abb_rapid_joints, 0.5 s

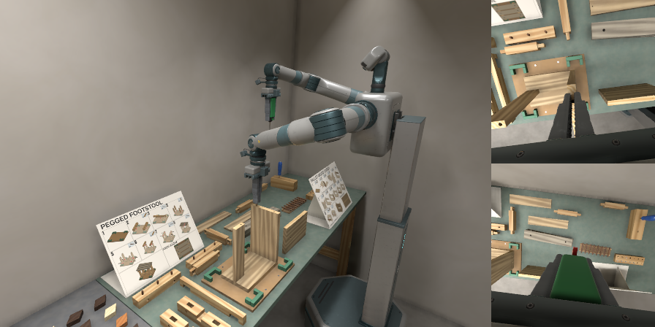R joints 107 -7 -82 71 104 -100 82, 561 175 584, 0 1 -100, -2 -100 -1, 42. L joints 59 100 -79 118 85 -71 19, 352 600 297, 0 0 -100, 0 -100 0, 6. Torso joints 930. Base. Camera -274 1532 823, 57 -77 -31, -80 -60 1
T_ROB_R: MoveAbsJ [107.5,-7.4,-82.2,70.7,104.4,-99.9,81.9], vmax, fine, tool0;
T_ROB_R: g_MoveTo 41.8;
T_ROB_L: MoveAbsJ [59.1,99.9,-78.6,117.6,85.1,-70.6,19.3], vmax, fine, tool0;
T_ROB_L: g_MoveTo 6.2;
Set_torso [929.6];
Set_base [0.0,0.0,0.0];

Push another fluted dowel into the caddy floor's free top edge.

T_ROB_R: MoveAbsJ [107.5,-7.6,-82.2,70.3,104.4,-100.0,81.7], vmax, fine, tool0;
T_ROB_R: g_MoveTo 31.5;
T_ROB_L: MoveAbsJ [58.1,99.2,-79.7,117.0,84.1,-68.7,19.6], vmax, fine, tool0;
T_ROB_L: g_MoveTo 0.0;
Set_base [0.1,0.0,0.0];
